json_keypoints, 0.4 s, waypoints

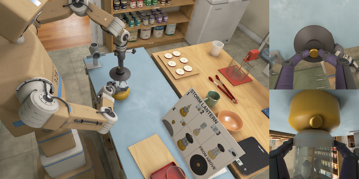R 467 95 90, 62 58 -53, -69 73 0, 93, tips 0 -57 146, 0 53 146. L 472 98 238, 0 0 -100, -26 -97 0, 18, tips 0 17 144, 0 -17 145. Base. Camera 100 -731 1059, 34 58 -74, 90 -43 8
{"right": {"points": [392.6, 25.5, 153.5, 505.3, 54.0, 89.7, 427.9, 136.3, 89.8], "thumb": [0.0, -56.6, 146.4], "index": [0.0, 53.0, 146.5]}, "left": {"points": [472.1, 98.0, 358.4, 467.0, 79.9, 238.4, 476.6, 116.1, 238.4], "thumb": [0.0, 17.1, 144.5], "index": [0.0, -17.0, 145.2]}, "base": [0.0, 0.0, 0.000]}

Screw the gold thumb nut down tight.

{"right": {"points": [392.8, 25.3, 153.4, 500.4, 59.2, 89.6, 433.5, 130.5, 89.7], "thumb": [0.0, -41.8, 147.3], "index": [0.0, 27.1, 145.4]}, "left": {"points": [471.9, 98.1, 358.1, 467.3, 87.4, 238.1, 475.8, 108.7, 238.1], "thumb": [0.0, -17.4, 123.8], "index": [0.0, 29.7, 111.1]}}
